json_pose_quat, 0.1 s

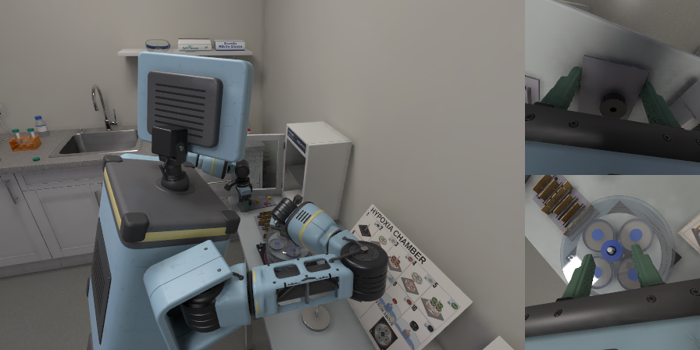R 458 5 159, 43 38 -82, 65 -76 -2, 50. L 492 423 13, 2 -2 -100, 19 98 -1, 79. Base. Camera -72 -628 850, 47 74 -49, 85 -53 2
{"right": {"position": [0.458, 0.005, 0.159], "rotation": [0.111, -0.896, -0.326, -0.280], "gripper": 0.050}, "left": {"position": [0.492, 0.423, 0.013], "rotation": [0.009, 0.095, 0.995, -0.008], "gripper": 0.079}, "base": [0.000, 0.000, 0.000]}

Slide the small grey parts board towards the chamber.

{"right": {"position": [0.446, -0.024, 0.185], "rotation": [0.111, -0.896, -0.326, -0.279]}, "left": {"position": [0.465, 0.416, 0.013], "rotation": [0.007, 0.055, 0.998, -0.007], "gripper": 0.072}}
